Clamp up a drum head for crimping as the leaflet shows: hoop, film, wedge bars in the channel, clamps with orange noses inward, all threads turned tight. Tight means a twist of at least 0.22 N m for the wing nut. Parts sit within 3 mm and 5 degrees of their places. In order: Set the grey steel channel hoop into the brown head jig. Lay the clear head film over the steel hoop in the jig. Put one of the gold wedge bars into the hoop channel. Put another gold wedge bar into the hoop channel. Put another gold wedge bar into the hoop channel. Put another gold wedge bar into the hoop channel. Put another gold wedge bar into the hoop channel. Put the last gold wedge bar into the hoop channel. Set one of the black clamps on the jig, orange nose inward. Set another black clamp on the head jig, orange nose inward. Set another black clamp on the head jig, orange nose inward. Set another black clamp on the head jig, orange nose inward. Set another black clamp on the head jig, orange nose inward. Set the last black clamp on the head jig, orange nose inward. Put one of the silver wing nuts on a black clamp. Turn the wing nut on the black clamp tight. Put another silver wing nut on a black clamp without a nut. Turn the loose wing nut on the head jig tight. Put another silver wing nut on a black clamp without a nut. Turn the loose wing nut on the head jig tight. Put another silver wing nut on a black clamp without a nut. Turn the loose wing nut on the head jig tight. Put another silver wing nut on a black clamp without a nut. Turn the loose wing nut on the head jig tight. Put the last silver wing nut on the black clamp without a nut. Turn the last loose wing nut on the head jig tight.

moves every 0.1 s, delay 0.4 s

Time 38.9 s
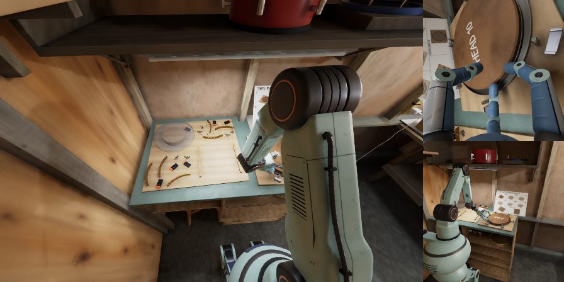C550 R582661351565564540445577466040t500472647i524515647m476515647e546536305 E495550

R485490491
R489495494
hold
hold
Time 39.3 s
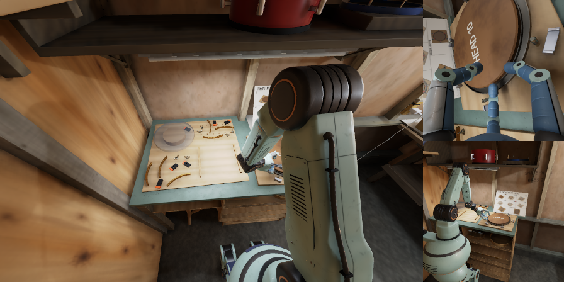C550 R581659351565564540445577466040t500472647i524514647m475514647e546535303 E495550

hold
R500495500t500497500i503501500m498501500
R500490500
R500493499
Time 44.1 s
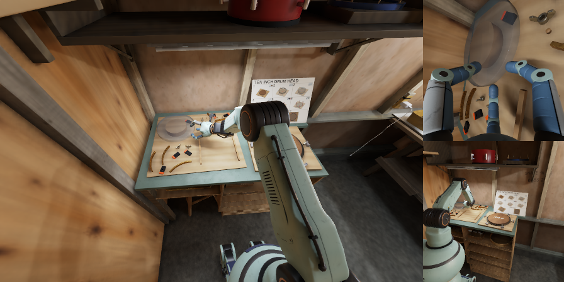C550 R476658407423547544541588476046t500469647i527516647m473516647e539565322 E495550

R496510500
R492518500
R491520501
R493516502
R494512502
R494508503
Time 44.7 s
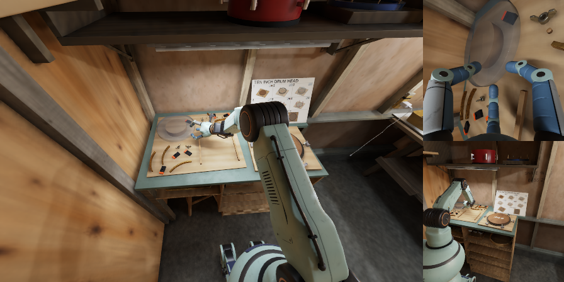C550 R475659407423547544541588476046t500469647i527516647m473516647e538566323 E495550

hold
hold
Rt500506500i494497500m505497500
Rt500512500i489494500m511494500
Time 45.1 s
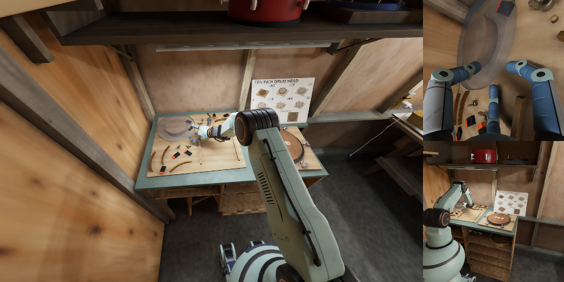C550 R472667408423547544541588476046t500469647i527516647m473516647e536574325 E495550

Rt500512500i489494500m511494500
Rt500504499i497499499m503498499
Rt500506498i493496497m507496497
Rt500506497i493495496m507495496
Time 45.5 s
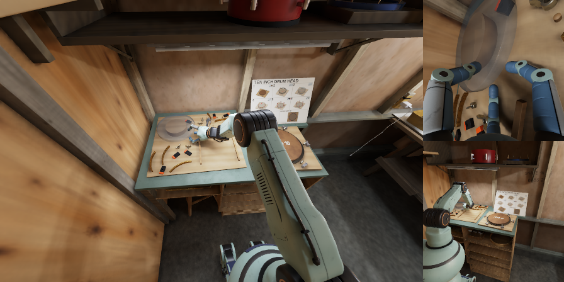C550 R471668409423547544541588476044t500470647i526515647m474515647e536574325 E495550

hold
hold
hold
hold
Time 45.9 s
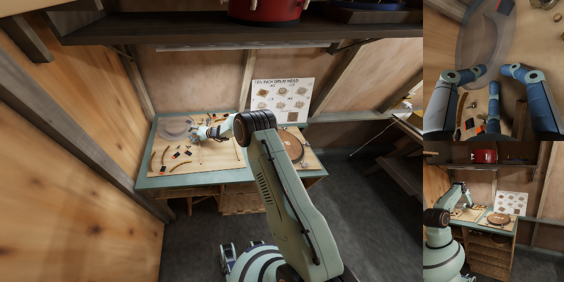C550 R471668408423547544541588476026t500479646i518511646m482511646e536574325 E495550

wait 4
R499492500
R500483500
R500476500
R503474499
R512478495
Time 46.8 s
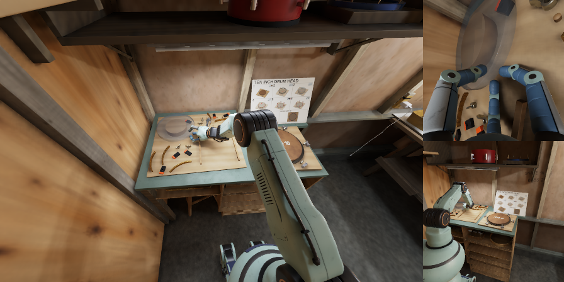C550 R471667408423547544541588476022t500479646i515510646m485511646e536574325 E495550

R524485490
R536491485
R545495481
R549496480
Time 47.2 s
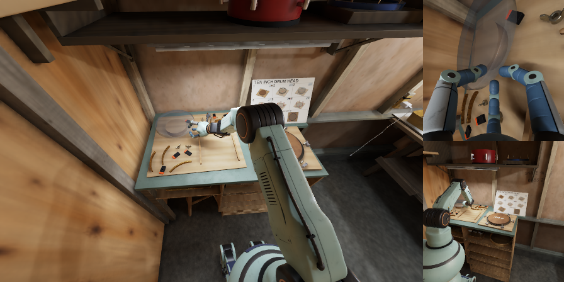C550 R474656408423547544541588476022t500479646i515510646m485511646e538564322 E495550

R549496480
R550497479500499500500
R550497479
R549497479
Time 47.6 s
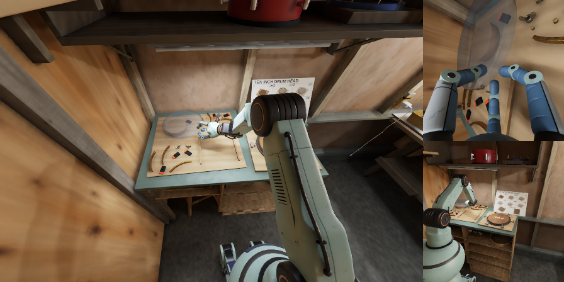C550 R489653401424547544541588476022t500479646i515510646m485511646e544558320 E495550

R549497479
R550498481
R551498482
R551499483
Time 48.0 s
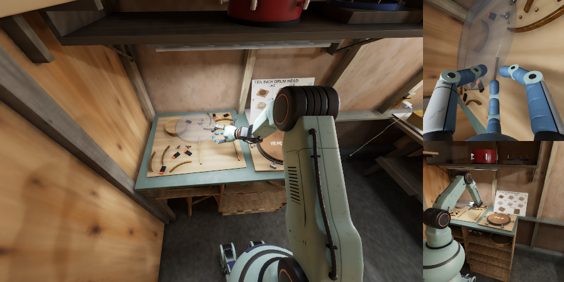C550 R514652391423547544541588477022t500479646i515510645m485511646e559550316 E495550

R551499484500499500500
R551499486
R552500488
R552500489499499501500
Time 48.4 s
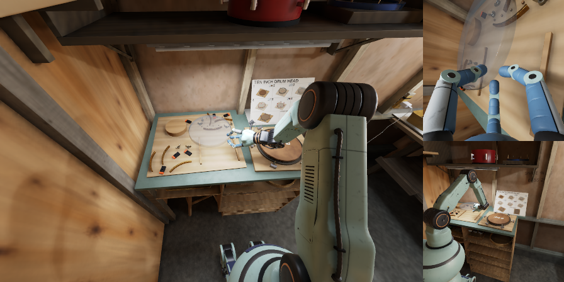C550 R536651383423547544541588477022t500479646i515510645m485511646e572547312 E495550

R552501491
R553501492
R553502494
R553502495
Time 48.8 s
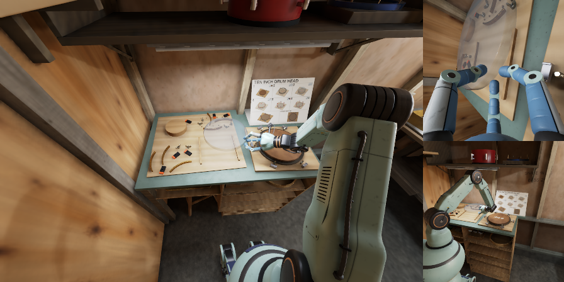C550 R559651377423547543541588477022t500479646i515510645m485511646e585548309 E495550

R552503496
R553503498501499500500
R554504499
R554504498
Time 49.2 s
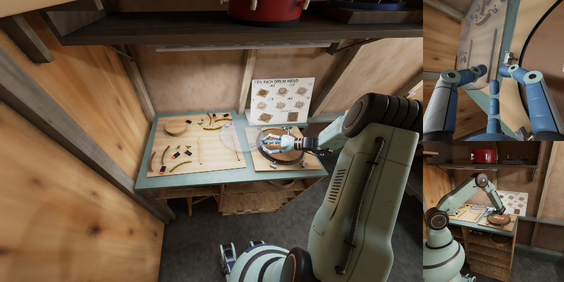C550 R583651374423547542541588477022t500479646i515510645m485511646e598553306 E495550

R553503498
R552503498
R552504498
R546504499
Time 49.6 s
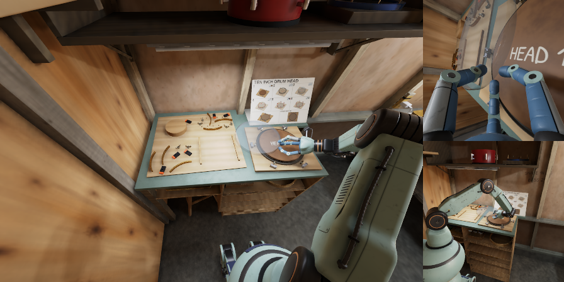C550 R604653373422547542541588478022t500479646i515510645m485511646e608560305 E495550

R539503499500500500500
R528501499
R519501500
R509501500
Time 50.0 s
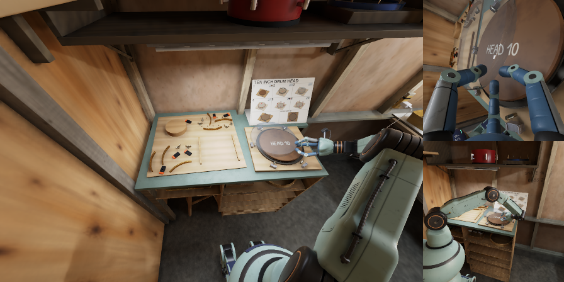C550 R629655372422547541541588477022t500479646i515510645m485511646e622577300 E495550

hold
hold
hold
R499507499499500499500
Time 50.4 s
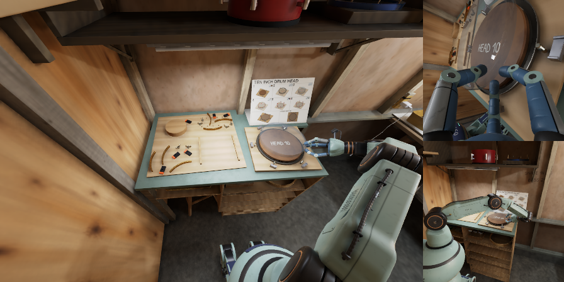C550 R638655372422547541542588477022t500479646i515510645m485511646e626584299 E495550

R499513498498500498500
R499515498498500497500
R499513499
R500510499
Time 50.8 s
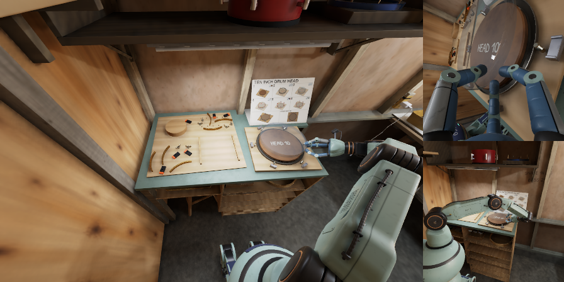C550 R638655372422548541542588477022t500479646i515510645m485511646e626585298 E495550

R501507499500500499500
hold
hold
R500500500
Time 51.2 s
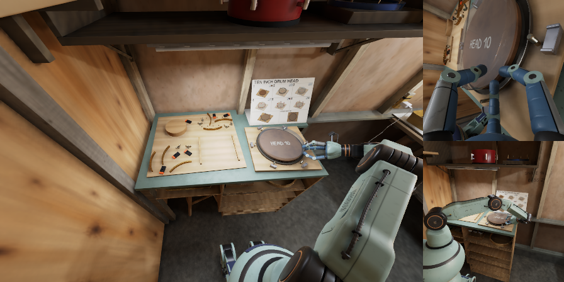C550 R638661371424551540544586475022t500479646i515510645m485511646e626586299 E495550

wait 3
Ri496496498m504496498
R500499500t500501499i500498499m500498499
Rt500494500i507502501m493502501
R500498500t500490500i512505501m488505501
R500497500t500490500i513506501m487506501
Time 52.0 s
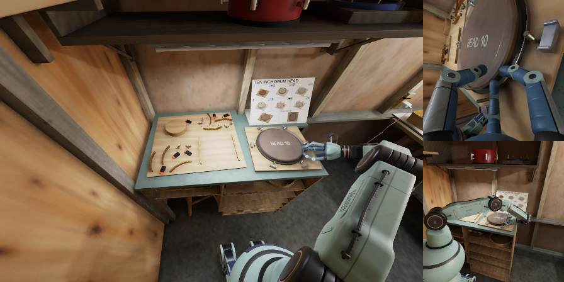C550 R638663371424551540545586475022t500479646i515510645m485511646e626587299 E495550

R501497499m492504500
R501497499i504502500m497502500
R501496500
R501496500
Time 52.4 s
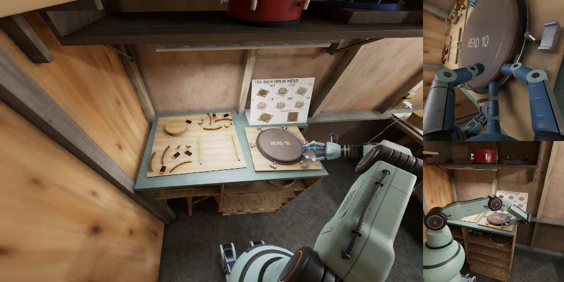C550 R638662371424551540545586475041t500471646i524514646m475514646e626587299 E495550

hold
hold
hold
R502495499
